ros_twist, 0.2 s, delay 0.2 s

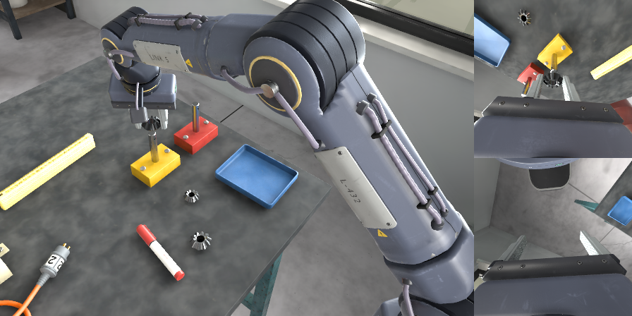R 377 14 1220, 0 0 -100, 0 100 0, 110. L 420 663 993, 26 3 -96, -11 99 0, 39. Camera -162 474 1506, 70 2 -71, 8 -100 6

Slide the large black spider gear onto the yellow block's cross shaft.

right_twist: {linear: {x: 0.000, y: 0.000, z: 0.000}, angular: {x: 0.00, y: 0.00, z: 0.00}}
right_gripper: {position: 0.110}
left_twist: {linear: {x: 0.000, y: 0.000, z: 0.000}, angular: {x: 0.00, y: 0.00, z: 0.00}}
left_gripper: {position: 0.024}
